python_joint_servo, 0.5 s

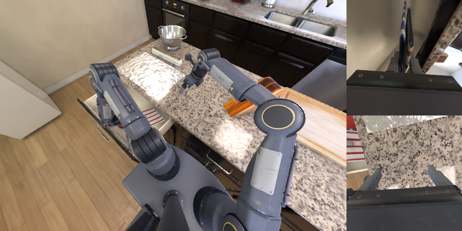R joints -36 69 37 50 141 -69 -19, 448 296 1044, 3 34 -94, 99 -10 0, 110. L joints 74 50 -30 106 67 88 97, 190 458 828, 79 -44 -43, 45 -5 89, 22. Torso joints 539. Camera 23 47 1536, 39 33 -86, 65 -76 0
right.servo_j([-0.626, 1.208, 0.640, 0.876, 2.468, -1.203, -0.323])
right.gripper.move(0.110)
left.servo_j([1.296, 0.868, -0.525, 1.844, 1.162, 1.541, 1.690])
left.gripper.move(0.022)
torso.move(0.539)

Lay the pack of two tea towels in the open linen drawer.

right.servo_j([-0.627, 1.208, 0.640, 0.877, 2.468, -1.203, -0.323])
left.servo_j([1.252, 1.008, -0.416, 1.743, 1.288, 1.488, 1.695])
left.gripper.move(0.062)
